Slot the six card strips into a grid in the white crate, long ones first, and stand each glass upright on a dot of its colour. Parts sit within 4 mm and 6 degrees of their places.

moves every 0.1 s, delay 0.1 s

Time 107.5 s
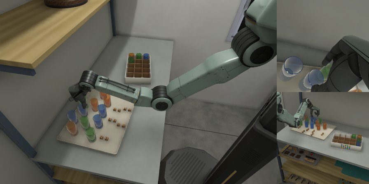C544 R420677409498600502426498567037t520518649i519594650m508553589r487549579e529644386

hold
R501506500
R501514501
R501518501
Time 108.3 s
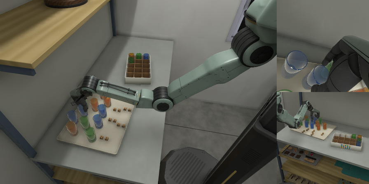C544 R420685409498600501425498567035t520519649i519593650m508553589r487549579e531646386

Rt500504500i500494500
Rt500504500i501493500
Rt500504500i501494500
Rt500502499i500496499
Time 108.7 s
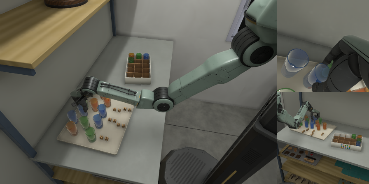C544 R421686409498600501425498567027t520523649i520586650m508553589r487549579e532646386

Rt501508498i501492498m500500498r500500498
Rt501512498i501487497m500500496r500500496
Rt501514498
Ri502487497m500500496r500500497
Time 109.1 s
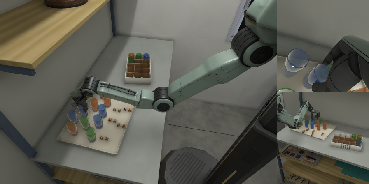C544 R420686409498600501425498567026t520524648i520584650m508553587r487549578e532646386

R500489500m500500496r500500497
R500474500m500500496r500500497
R502460503m500500496r500500497
R505452508m500500496r500501497
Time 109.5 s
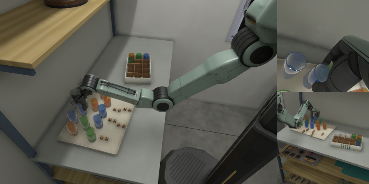C544 R420680409498600501426497567025t520524649i520584650m508553582r487549573e531646387

R511454518500501499500
R519463529m500500497r500501497
R525477539500501499500
R528491544500501500500m500501498r500501497
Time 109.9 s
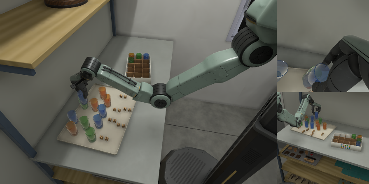C544 R425661416498600502426497567025t520524649i520584650m508553578r487550570e529643390

R530499546500501500500
R530500545
R530500545500501499500
R529500545
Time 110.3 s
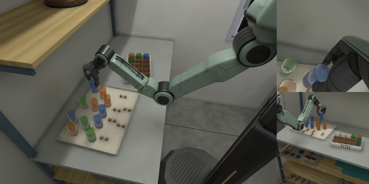C544 R438659436498600502427497568026t520524649i520584650m508554576r487551567e536649400

R529499545500501500500
R530500546
R530500546500501499500
R529500545
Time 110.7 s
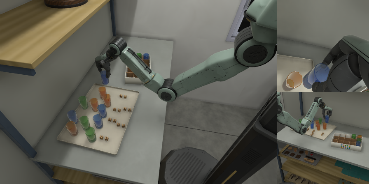C544 R452659456498600501428497569026t520524649i520584650m508554576r487551567e543652409

R529500544500501500500
R529500544501502500500
R530499545
R530500545
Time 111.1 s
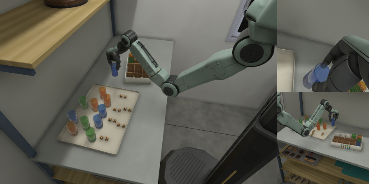C544 R465659476498600502429498570026t520524649i520584650m508554576r487551567e549653419

R529500545500501500500
R529500545
R530499545500501500500
R530499545t502514498i501488498m500500499r499501500
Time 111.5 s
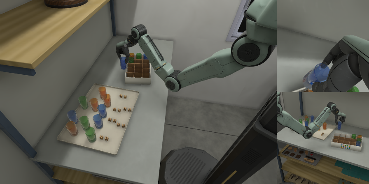C544 R478659497498600502429498571026t520524649i520584650m508554576r487551567e555651429

R529499545501501500500
R529500544501502500500
R529500544
R529502544
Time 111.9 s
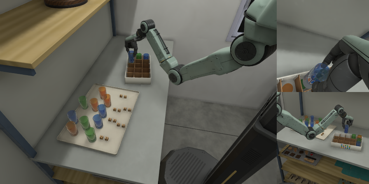C544 R492659517499600502431498572025t521525649i520585650m508554575r486552567e561648439

R525506538
R519510529501501500500
R511508516
hold
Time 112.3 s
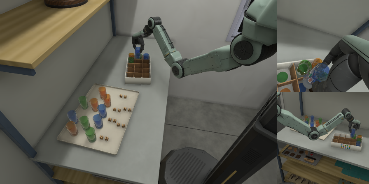C544 R503662534499600502431498573025t521525649i520585650m508554575r486552567e566644447

hold
R499500499
hold
R500509501499500500500
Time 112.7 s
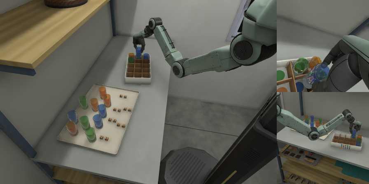C544 R504663535499600502431497573025t521525649i520585650m508554575r486552567e567644447

R499521501498500500500
R499531500
R500536500t500512498i502486497
R500534500
